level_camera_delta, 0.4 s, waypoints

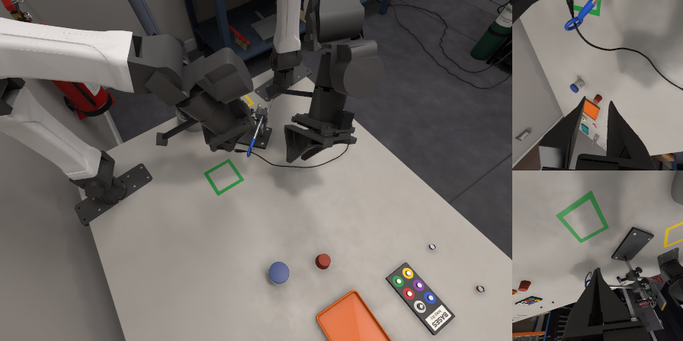R -92 471 317, 38 91 16, -27 -6 96, 2. L 57 447 275, -18 79 -59, 78 48 40, 40. Camera 584, -6 88 48, 100 6 0

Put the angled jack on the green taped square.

R449529493480484493498 L500500500500500500500
